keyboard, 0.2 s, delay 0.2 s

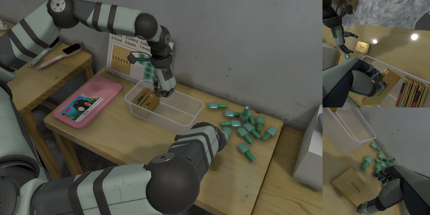R 156 734 537, 2 100 2, 49 -3 87, 72, tips 13 -3 104, 18 81 106, 3 82 105, -10 82 102. L -15 639 709, -27 88 38, -56 -47 68, 7, tips 14 -29 104, 18 -48 106, 4 -48 106, -11 -47 102. Base. Camera 795, -1 71 70, 100 1 0

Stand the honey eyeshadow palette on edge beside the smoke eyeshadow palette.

L> d3 f2 w10 k2 q7 x7
